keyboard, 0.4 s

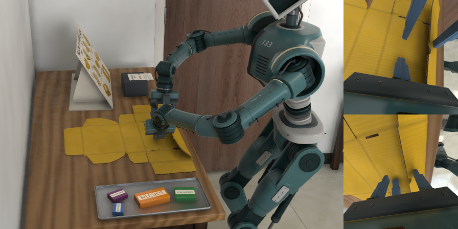R 2 919 1742, -4 97 -23, 97 9 22, 65. L -19 957 1677, -14 79 60, 98 1 22, 0. Base. Camera 976, 2 46 89, 100 -4 0

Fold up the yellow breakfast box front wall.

R> a4 f21 s1 x1
